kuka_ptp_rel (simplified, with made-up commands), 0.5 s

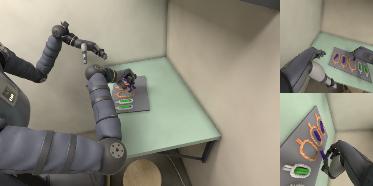R joints 49 18 -66 111 6 -86 8, 552 -13 48, 51 -41 -75, 65 76 2, 1, tips 18 33 107, 19 56 109, 7 44 71, -10 41 64, -21 39 57. L joints 10 39 12 130 66 -86 53, 457 231 142, 3 -70 -72, -99 -14 9, 96, tips 15 12 123, 21 -106 124, 4 -106 125, -13 -107 122, -28 -104 102. Torso joints 476. Base. Camera 324 -533 491, 34 69 -65, 86 -51 -10

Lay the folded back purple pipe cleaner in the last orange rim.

R: PTP_REL {A1 -1.45, A2 2.58, A3 -2.44, A4 3.01, A5 1.73, A6 6.98, A7 -4.45}
R: GRIP(0.3)
